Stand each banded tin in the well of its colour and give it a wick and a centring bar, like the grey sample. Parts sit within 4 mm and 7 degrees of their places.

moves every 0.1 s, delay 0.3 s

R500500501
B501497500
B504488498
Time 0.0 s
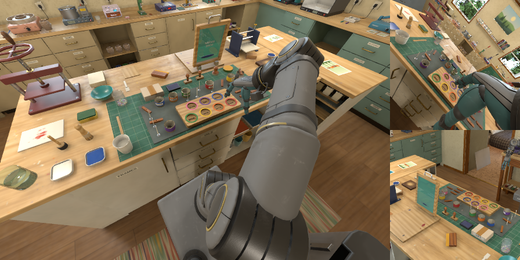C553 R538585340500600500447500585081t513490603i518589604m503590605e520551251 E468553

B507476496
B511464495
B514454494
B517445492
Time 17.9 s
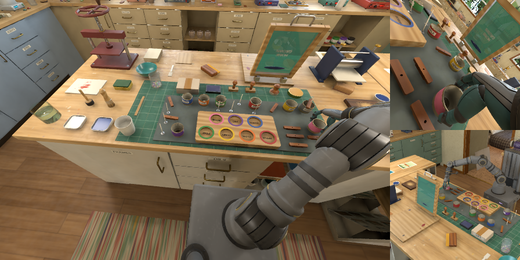C554 R638627350501600500483500599052t513504604i518569605m503568605e578563287 E506554

R431491507500500498500
R431493507500500498500
R431495507500500498500
R430496508500500498500
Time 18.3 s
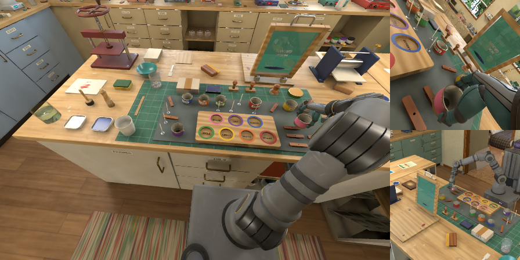C554 R617621352502600500483500599052t513504604i518569605m503568605e564552281 E506554

R431496507500500498500
R431497508500500498500
R431498508500500498500
R431499508500500498500t499504500
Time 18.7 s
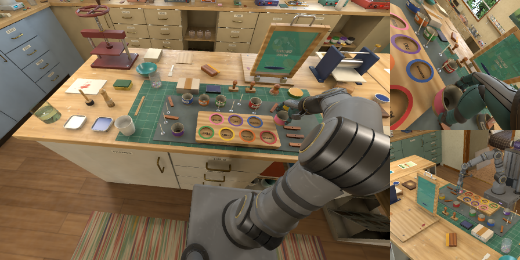C554 R593619355505600501484500599052t513504604i518569605m503568605e552545272 E506554

R431500507501500498500
R431500507501500498500
R431501507
R432502508500500499500
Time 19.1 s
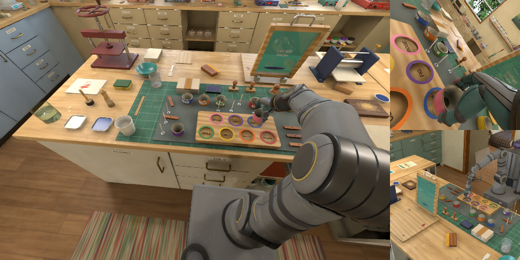C554 R569618357508600501484501599052t513504604i518569605m503568605e545543264 E506554

R435504507500500499500
R442506507
R452508506
R467509504
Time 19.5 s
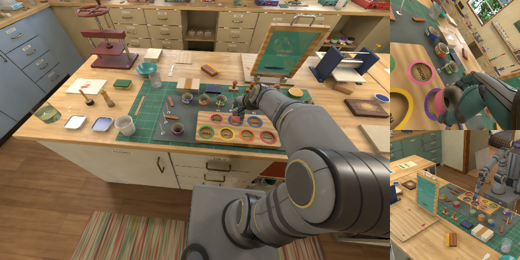C554 R545619360511599501484500599052t512504604i518569605m503568605e541543261 E506554

R479510502
R490508501
R497505501500500500500
hold
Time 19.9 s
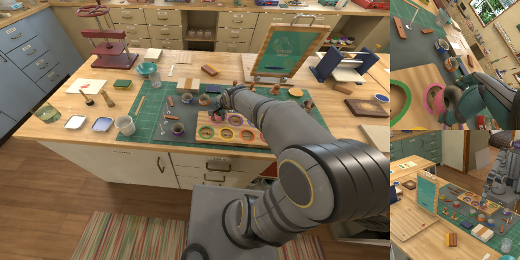C554 R527621362512599502484500599052t512504604i518569605m503568605e540543264 E506554

hold
R501499500
hold
hold
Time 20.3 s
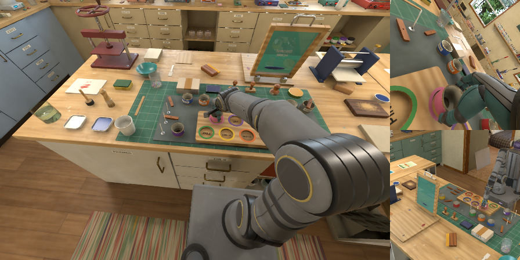C554 R525623362512599502484500599052t512504604i518569605m503568605e540543266 E506554

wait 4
R502500501
hold
hold
Rt501504500m500499500
hold
hold
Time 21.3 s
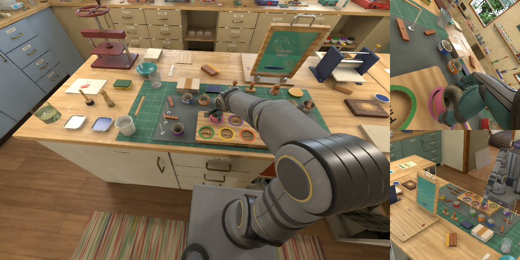C554 R525623362512599502484500599052t512504604i518569605m503568605e540543266 E506554

R501499502
R502500504
R502502505
R502504504
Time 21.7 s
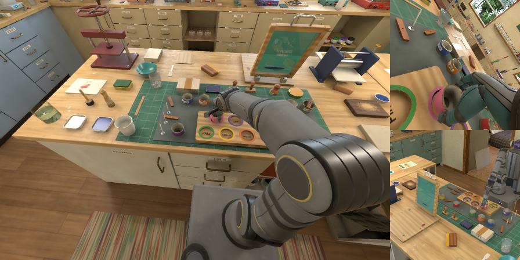C554 R525623362512599502484500599052t513504604i518569605m503568605e540543266 E506554

R501506502
R501506501
R499505500
R498503500
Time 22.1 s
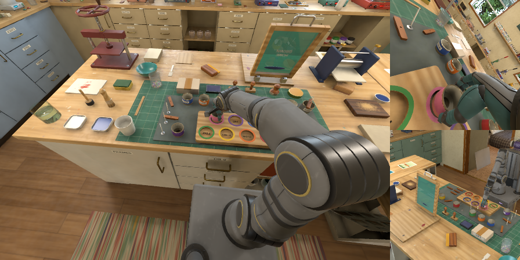C554 R526624363511599502484500599052t513504604i518569605m503568605e541544267 E506554

R499503500499500503500
R502504500499500506500
R504506501499500509500
R505507501499500509500
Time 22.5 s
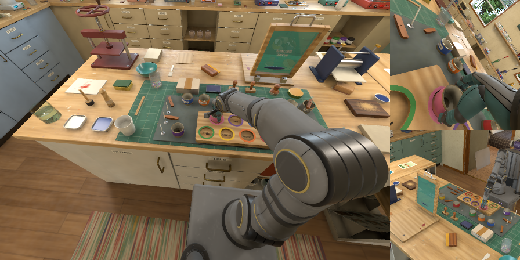C554 R525626363511599502484500599052t513504604i518569605m503568605e541544268 E506554

R504505501499500507500
hold
hold
hold
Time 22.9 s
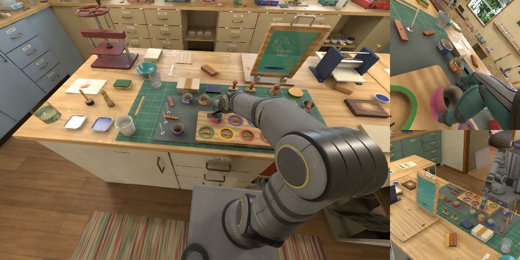C554 R526628363502600500484500599052t513504604i518569605m503568605e542544269 E506554

hold
Rt500502500i500498500
Rt499500500i500499500m500499500
R501498500t500499500i500501500m500501500
R501496500t500498500i500502500m500502500
R501489500t500498500i500503500m500503500
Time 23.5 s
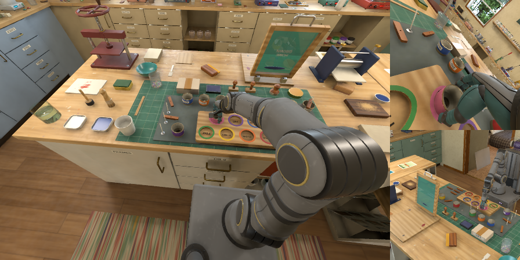C554 R526628363500600500484500599052t513504604i518569605m503568605e542544270 E506554

R500481501t500497500i500503500m500504500
R498469503t500494500i500509500m500510500
R494460506t500496500
R482462517t500499500
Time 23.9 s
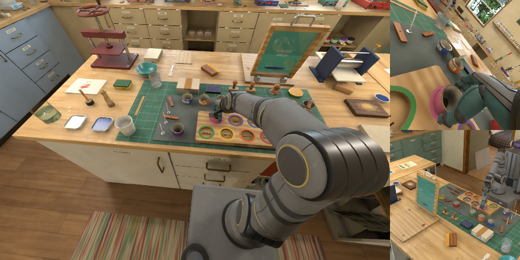C554 R526627363500600500484500599056t512502604i518571606m503570605e542544269 E506554

R469471529
R459485539
R455494543
R454501543
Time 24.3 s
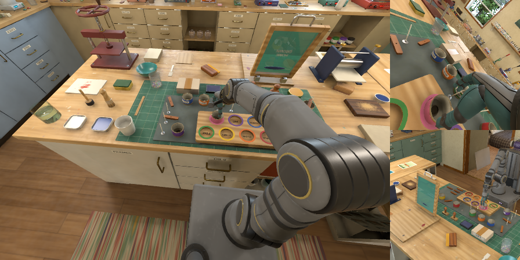C554 R524615365500600500484500599069t512498604i518579606m503579605e541543266 E506554

R454505542
R455509541
R458512539
R464515533
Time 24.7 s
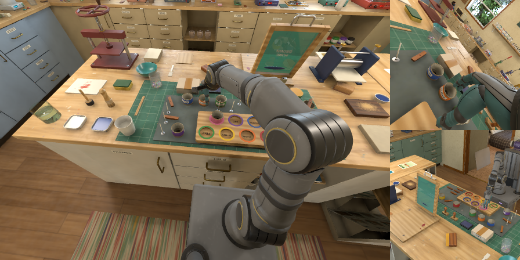C554 R509611379500600499484501599069t512498604i518580606m503580605e541547282 E506554

R472516526
R482516517
R490514510
R496509504
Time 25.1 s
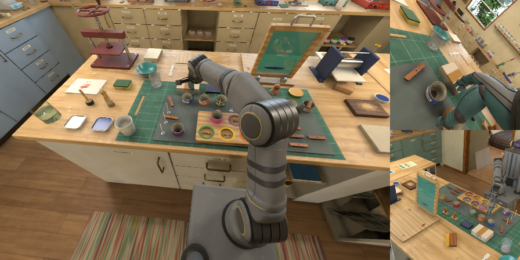C554 R494615392500600499484501599069t512498604i518580606m503580605e535557297 E506554

R499505501
hold
hold
hold
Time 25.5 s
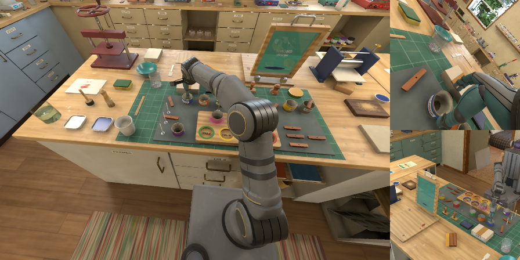C554 R489620397500600500484500599069t512498604i518580606m503580605e532562303 E506554

R501504499
R501509499t500504500i500498500m500497500
R501516499t500506500i500496500m500495500
R501519500t500506500m500495500
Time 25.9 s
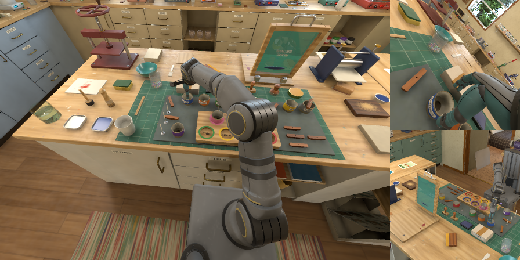C554 R489621397500600500484500599069t512498604i518580606m503580605e532562303 E506554

R501520500t500506500i500496500m500495500
R501517499t500506500i500496500m500495500
R501513499t500505500i500496500m501500500
R501508500t500505500i500496500m500501500
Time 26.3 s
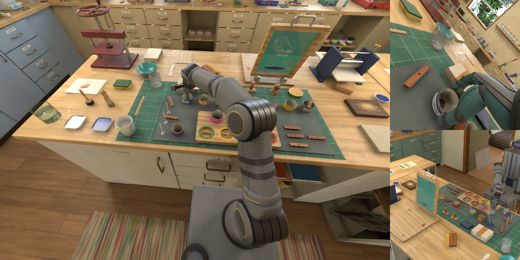C554 R489626397500600500484500599059t512504604i518576606m503575605e531563303 E506554

R501504500t501500500i500501500m500499500
Rt500504500i499498500
Rm500498500
Rm500498500
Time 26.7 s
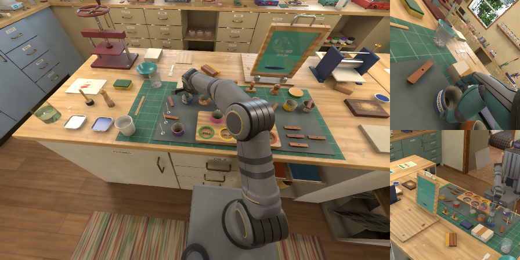C554 R489630397500600500484500599053t513508604i518573605m503574605e531563304 E506554

Ri500497500
R501498500
R501490500m500498500
R503479499
R509465496500501500500
R518455492500502500500
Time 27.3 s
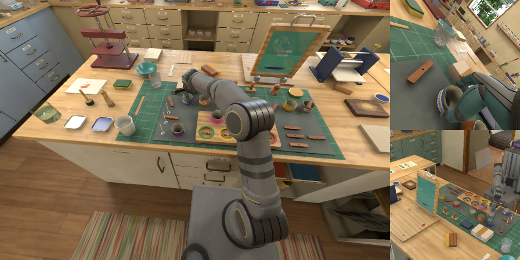C554 R489630397500600500484500599052t513508604i518573605m503573605e531563304 E506554

R532454485500503499500
R545459479500504498500
R556469474500505497500
R560478472500505497500
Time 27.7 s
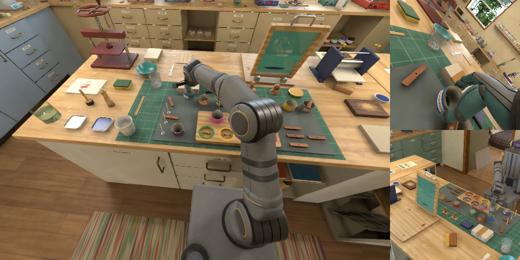C554 R493619395500600500485500599052t513508604i518572605m503573605e533560301 E506554

R562485470500505497500
R563490470500506497500
R564494470499506497500
R564498471499506497500
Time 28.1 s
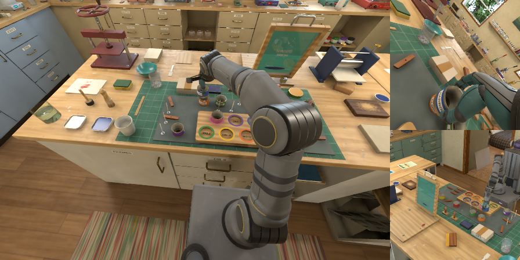C554 R511608386503600501491500600052t513508604i518572605m503573605e539551289 E506554

R564501471499506497500
R564503471500506497500
R563507470500506497500
R562510471499506497500
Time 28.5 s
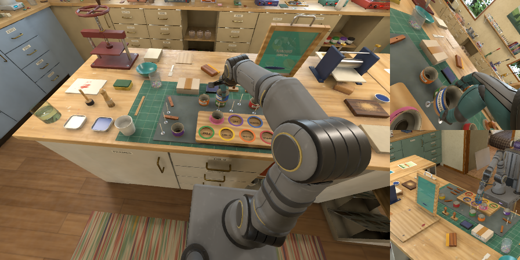C554 R533606376506600500498500600052t513508604i518572605m503573605e543545275 E506554

R560516472499506497500
R556521474499505497500
R546527479499504498500
R534530485500503499500
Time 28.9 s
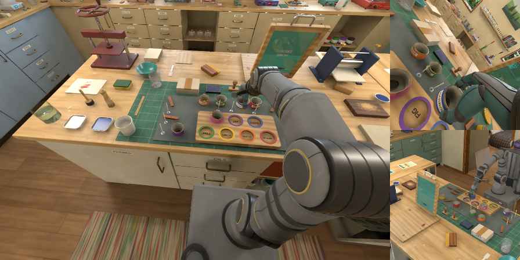C554 R555609366510600500505500600052t513508604i518572605m503573605e542543265 E506554

R520528491
R510522496
R503513499
hold
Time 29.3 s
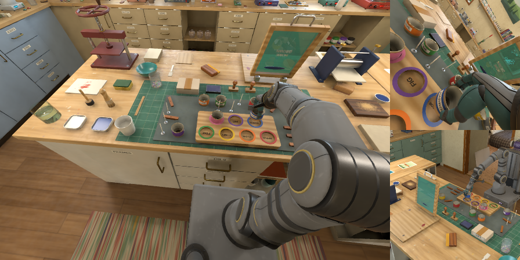C554 R570618359512599499509500600052t513508604i518572605m503573605e543543263 E506554

hold
hold
hold
hold
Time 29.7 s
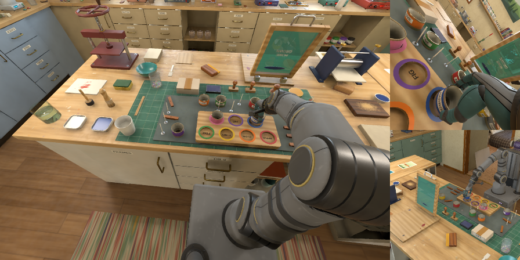C554 R571623358512599499510500600052t513508604i518572605m503573605e544543264 E506554

Rt499504500
R500500500
hold
hold
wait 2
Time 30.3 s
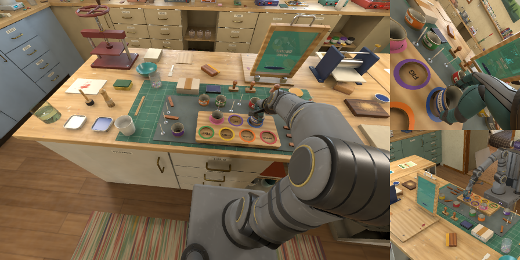C554 R571623358512599499510500600052t512508604i518572605m503573605e544543264 E506554

hold
R500502501
R499504501
R499506501
R499506501
R498505501
R498503500
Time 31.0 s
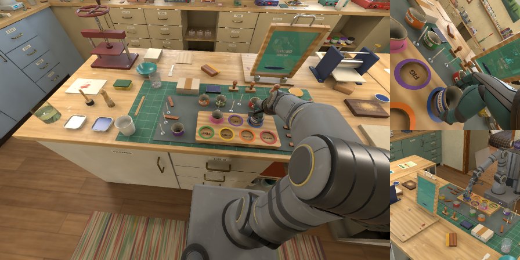C554 R571624358512599499510500600052t512508604i518572605m503573605e544543265 E506554

R499503500500500503500
R502504500500500507500
R504506500500500509500
R505506500501500509500
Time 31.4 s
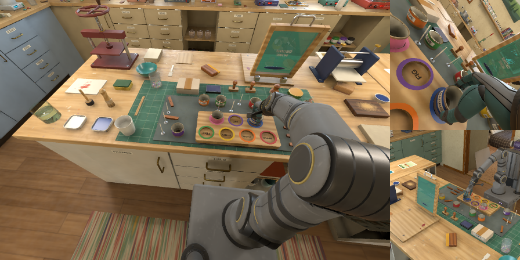C554 R570625358512599499509500600052t512508604i518572605m503573605e544543265 E506554

R504505500501500507500
hold
hold
hold
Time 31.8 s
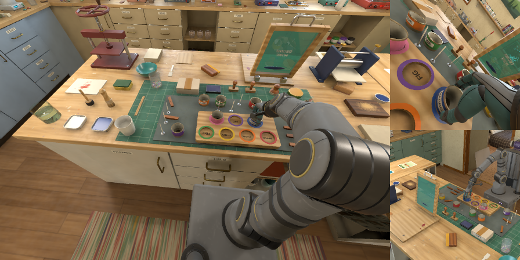C554 R571627358502600500510500600052t512508604i518572605m503573605e546544267 E506554

hold
Rt501502500i500499500m500499500
R500499500t500501500i500500501m500499500
R500498500t500499500i500501500m500501500
R500496501t500498500i500502500m500502500
R501488501t500497500i500503500m500503500
R501478501t500497500i500503500m500503500
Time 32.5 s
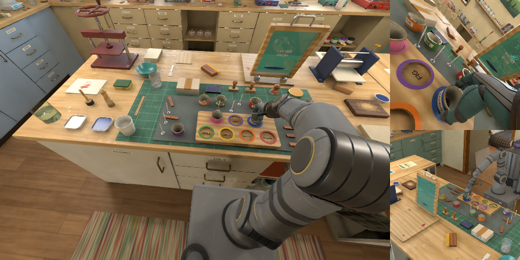C554 R571627358500600500509500600053t512508604i518573606m503573605e546544268 E506554

R502464504500499500500t500492500i500506500m500506500
R503456511500496500500t501493500i500504500m500504500
R507462529500490500500
R512477547500483500500
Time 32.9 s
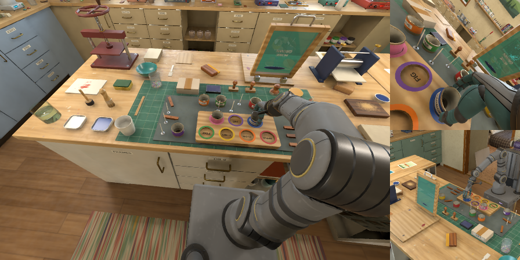C554 R571624358500600500509500600058t512505604i518576606m503576605e545544266 E506554

R515494560500478500500
R516506562500477500500e537526560
R514516553500480500500
R511522541501485500500
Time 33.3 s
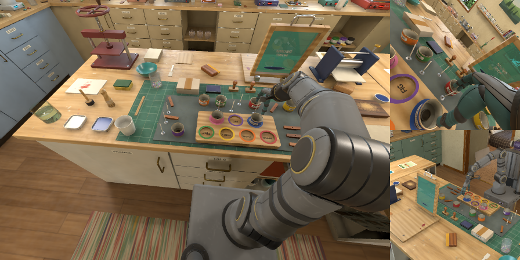C554 R573611367500600500500500600068t512499604i518580606m503580605e548544271 E506554

R507523525501491500500
R504521513
R501513504501498500500
hold
